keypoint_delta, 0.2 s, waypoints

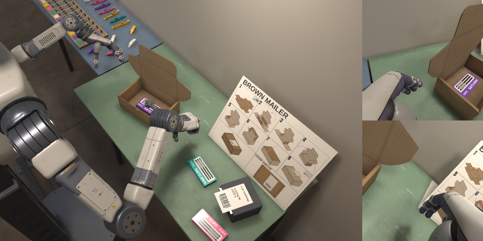R 12 1027 687, 0 100 0, 74 0 67, 69, tips 15 5 124, 23 88 125, 6 88 125, -10 41 66, -22 39 60. L -319 1009 1047, 22 76 -61, -89 -10 -44, 96, tips 15 12 123, 21 -106 124, 4 -106 125, -12 -106 122, -28 -105 102. Base. Camera 1927, 0 81 59, 100 0 0

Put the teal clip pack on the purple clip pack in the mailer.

R532509451490500504509500495m500501500l500500500 L500500500500500500500500500t500500500i500501500m500500500r500499500l500500500 B500500500
